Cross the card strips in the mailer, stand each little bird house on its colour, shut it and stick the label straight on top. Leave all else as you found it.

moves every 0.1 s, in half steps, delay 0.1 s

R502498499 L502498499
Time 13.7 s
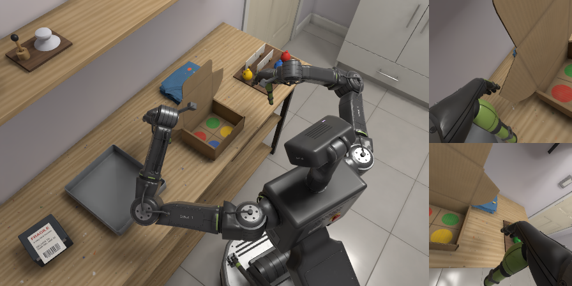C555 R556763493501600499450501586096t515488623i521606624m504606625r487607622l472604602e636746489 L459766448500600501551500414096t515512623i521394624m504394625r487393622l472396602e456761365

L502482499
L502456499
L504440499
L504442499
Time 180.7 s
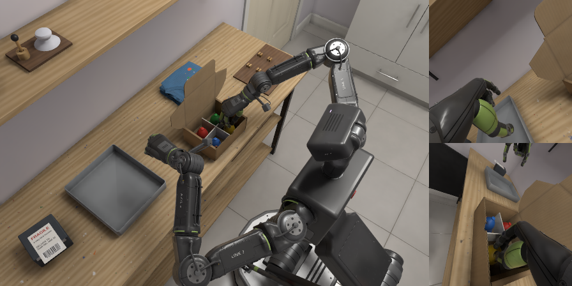C555 R525790474493600498407492465003t514537624i523553625m506558625r489543556l478542551e619723508 L460756417470591529565542437049t515497624i515410625m506457574r490460566l478461560e493746314

Rt500496500i500505500m500504500
Rt500495500i500512500m500507500r500499502l500499501
Rt500495500i500510500r501497503l501497503
Rt501496500i500506500m500501500r500498506l500499504
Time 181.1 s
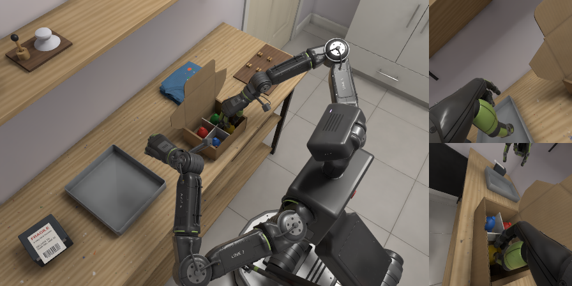C555 R525790474493600498407493465012t514533624i524557625m506562625r490542556l478542551e619723508 L460756417470591529565542437049t515497624i515410625m506457574r490460566l478461560e493746314

Rt501499500i500501500r500499504l501499503
Rt501501500r500500503l500501504
Rt500501500r500500502l501499504
Rr500500502l501499504
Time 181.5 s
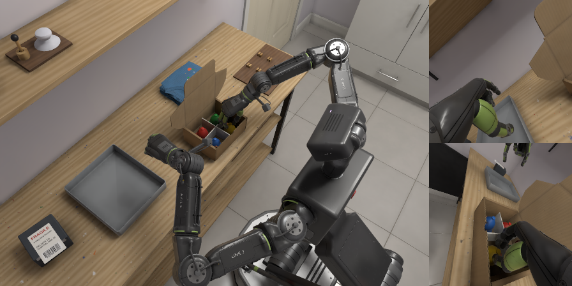C555 R525790474493600498407493465018t515530624i524563625m506563625r490540561l478540555e619723508 L460756417470591529565542437049t515497624i515410625m506457574r490460566l478461560e493746314

Rr500500502
Rr500500502
R503486501r500500502
R503464501r500500502
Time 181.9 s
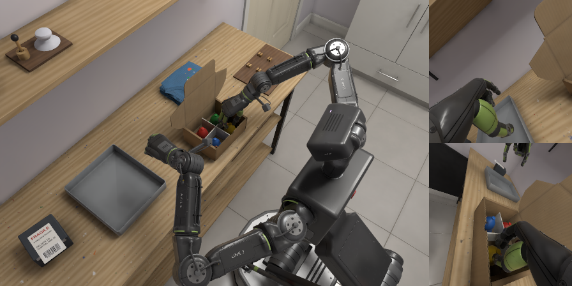C555 R525790474493600498407493465017t515530624i524563625m506563625r490540564l479539559e619723508 L460756417470591529565542437049t515497624i515410625m506457574r490460566l478461560e493746314

R502438499
R504420499e512478490
R502420499e511474488
R501436497
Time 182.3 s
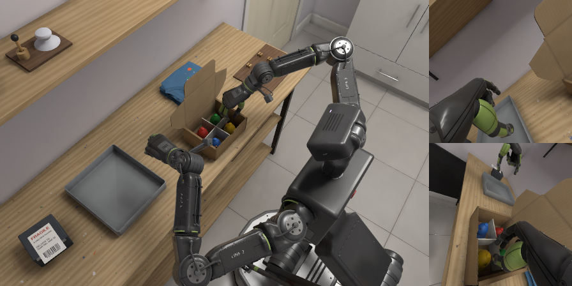C555 R525776475492600498407492465017t515530624i524563625m506563625r490540566l479539559e621721507 L460755417470591529565542437049t515497624i515410625m506457574r490460566l478461560e493746314

R502460499
R502482499
hold
hold
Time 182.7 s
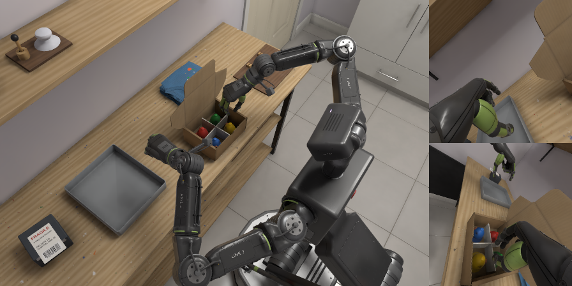C555 R525769474493600498407493465017t515530624i524563625m506563625r490540566l479539559e622718506 L460756417470591529565542437049t515497624i515410625m506457574r490460566l478461560e493746314

hold
B497507500
B492518500
B487530500
B483540500
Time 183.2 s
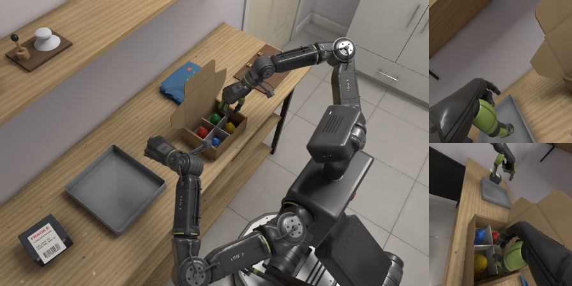C555 R524770470493600497407492465017t515530624i524563625m506563625r490540566l479539559e622718502 L459755413470591529565542436049t515497624i515410625m506457574r490460566l478461560e492746310

B480549500
B477554500
B476556500
R503498501 B477555500
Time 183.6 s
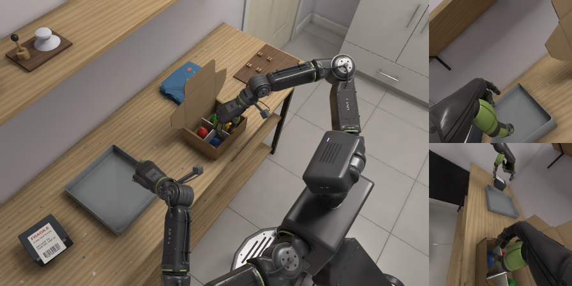C555 R517769446493600498407493465017t515530624i524563625m506563625r490540566l479539559e616718481 L453756388470591529565542437049t515497624i515410625m506457574r490460566l478461560e487746288

B479552500
B481545500
B484536500
B489525500
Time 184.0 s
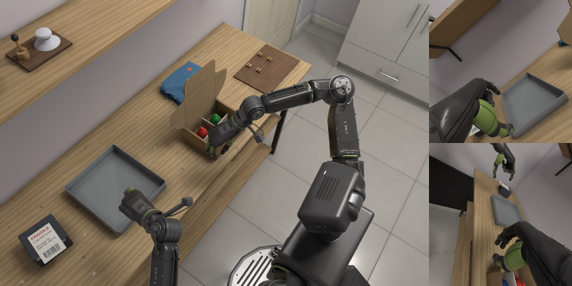C555 R511769422493600499407493465017t515530624i524563625m506563625r490540566l479539559e610718456 L447756365470591530565542437049t515497624i515410625m506457574r490460566l478461560e480746265

B494514500
hold
hold
hold
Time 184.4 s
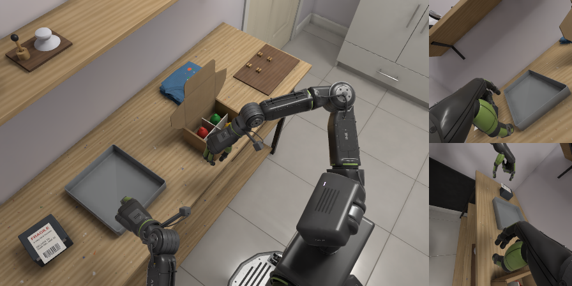C555 R510769417493600498407493465017t515530624i524563625m506563625r490540566l479539559e608718449 L446755360470591529565542437049t515497624i515410625m506457574r490460566l478461560e478745257

hold
hold
hold
hold
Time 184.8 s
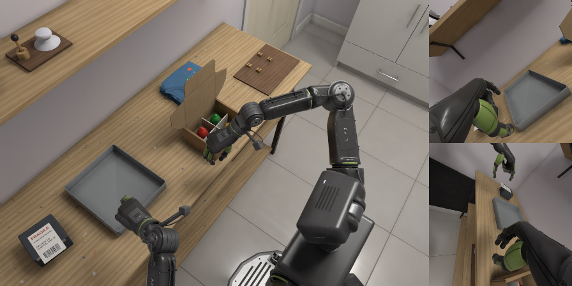C555 R510769417493600498407493465017t515530624i524563625m506563625r490540566l479539559e608718449 L446756360470591529565542437049t515497624i515410625m506457574r490460566l478461560e479746257

hold
hold
Lt500502500i501498500m500500504
Lt500506501i503492501m499495523
Lt500512500i506489500m498471544
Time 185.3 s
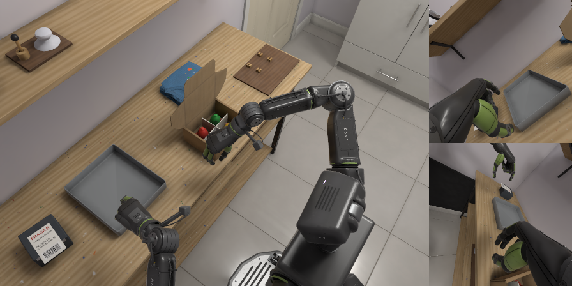C555 R510769417493600498407493465017t515530624i524563625m506563625r490540566l479539559e608718449 L446756360470591529565542437050t515497624i516409625m506457576r490460566l478461560e479746257

Lt500513499i506490500m499448545
Lt500509498i505492498m499447528
Li503495499m502461509
Lm502481500
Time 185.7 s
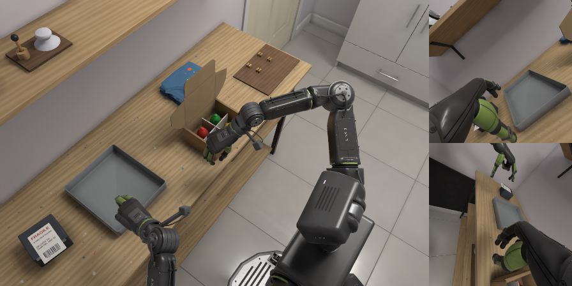C555 R510769417493600498407493465017t515530624i524563625m506563625r490540566l479539559e608718449 L446756360470591529565542437095t515511623i523396625m505406625r490460566l478461560e479746257

hold
hold
hold
R498478515501508504500t500494500i500506500m501506500 L507498521510498493500t500490501i500505501m500507500
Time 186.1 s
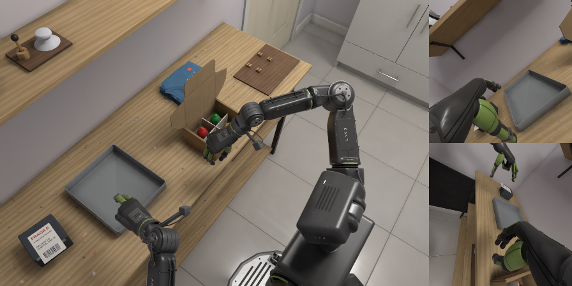C555 R510769417493600498407493465017t515530624i524563625m506563625r490540566l479539559e608718449 L446756360470591529565542437096t515512623i524394624m506394625r490460566l478461560e479746257

R496454533501518510500 L509498543521496485500t500483501i500512501m500513500
R493438546502526514500 L512498557526496482500i500513501m500513501
R494428554503530516500e529476485 L513498561528496481500t500487500i500512500m500513500
R491426559501532516500i500501500e526474483 L513500561529494480500t500486500i500511500m500512500
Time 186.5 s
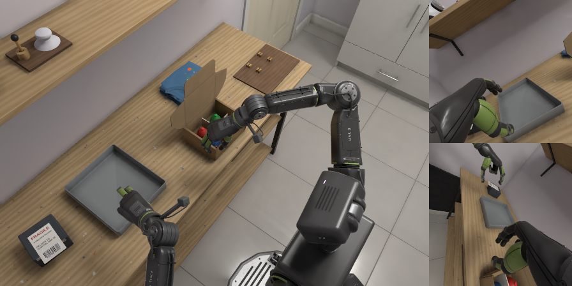C555 R508759425485599501403486479029t515525624i524569625m507569625r490540566l479539559e612716448 L448755370479588542572543445075t515496624i524407626m506406625r490460566l478461560e476746261

R492426561501532516500e522476483 L513500561529494480500t500485500i500511500m500512500
R491430564503532518500e517480486 L513500561529496480500t500492500i500511500m500512500
R491432566503532518500e509492495 L515500560529496480500t500496500i500511500m500512500
R490436568503534516500e503494495 L513500561529496478500t500498500i500505500m500505500
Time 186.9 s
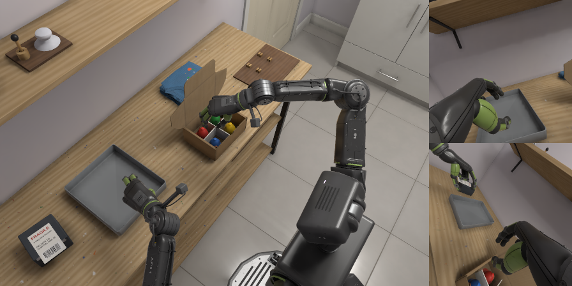C555 R505743440473596508404473503029t515524624i524569625m507569625r490540566l479539559e616711444 L451756385491579560580542457047t515482624i524420626m506421625r490460566l478461560e473748270

R488438569503534516500e497496497 L513502563529494478500i500505500m500505500
R488440569503532518500e491498499 L513502561529494480500t500497500i500503500m500502500
R487444571503532518500 L513502561529496480500t500499500l500500499
R485450574503532516500 L515502560529496480500t500494499i500504499m500504499r500499498l500500498
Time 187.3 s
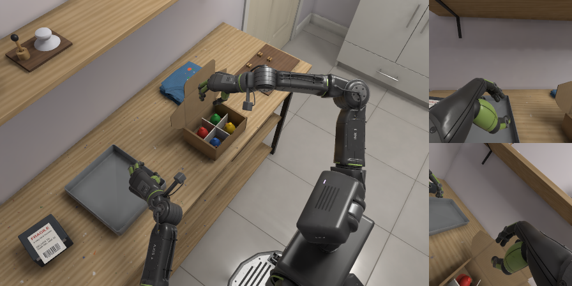C555 R502730456465592517412461526030t515524624i524569625m507569625r490540566l479539559e616710444 L454756399500565576588536469039t515480624i523427626m506427625r490460566l478461560e470753279

R484454576503532518500 L515502560529494480500t500499500i500502500m500501500r500499500l501500500
R483460579503532518500e473500500 L515502560529494480500i501500500m500499500r500500501e496534556
R482468577503530516500e467504502 L515502562529494478500i500499500
R485476565502526514500 L515502562529496478500i500499500m500499500
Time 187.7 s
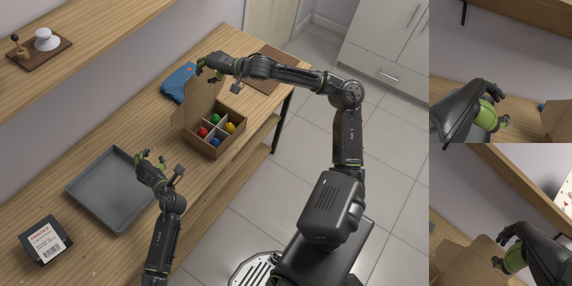C555 R498721474459587528426451545030t515524624i524569625m507569625r490540566l479539559e611709443 L457756414506546588594527479035t515478624i524428625m506428625r490460566l479461559e469760291

R490484547503520510500 L515504560529496480500
R496490522502510506500 L515504560529494480500
L515506560529494480500
L515506560529494480500e525552566
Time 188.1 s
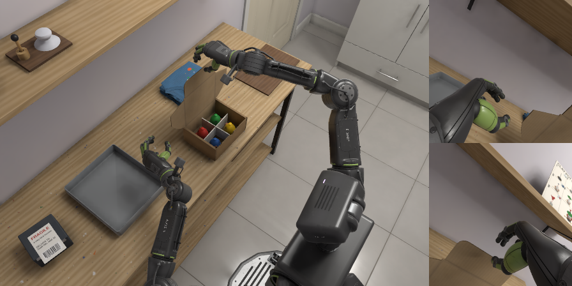C555 R496718483458584534435446553030t515524624i524569625m507569625r490540566l479539559e606709442 L460757428509525597598515487036t515479624i524428625m506427625r490460566l479461560e471771305

L515504560529494480500e530546568
R501496497 L515502554526496482500
L512504545521496485500
L505500524512498492500e525530534
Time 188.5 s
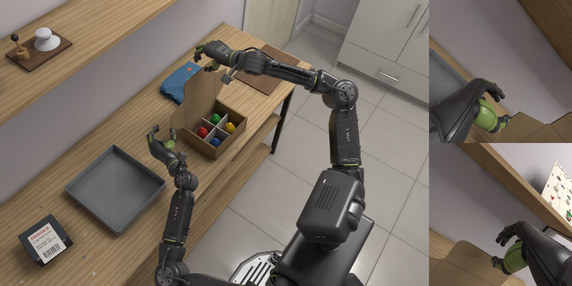C555 R496718484458584534435446553030t515524624i524569625m507569625r490540566l479539559e606709442 L463757442508504600600502492036t515479624i524428625m506427625r490460566l479461560e477781319

hold
L501498496
hold
hold
